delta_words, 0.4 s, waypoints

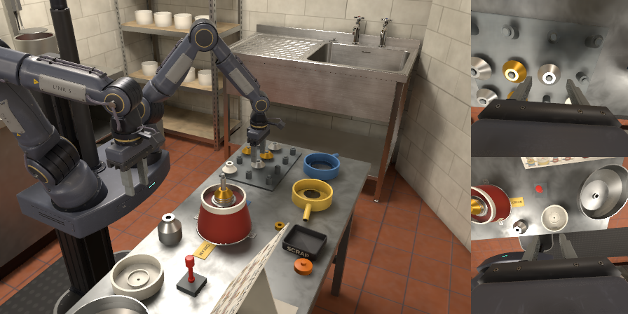R -239 523 782, 0 100 0, -46 0 -89, 40. L 84 768 1357, 0 100 0, -46 0 -89, 70. Base. Camera 839, 0 50 87, 100 1 0

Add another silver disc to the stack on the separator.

R right 0 L right 1 down 41 near 1 tipaway 0 B500500500
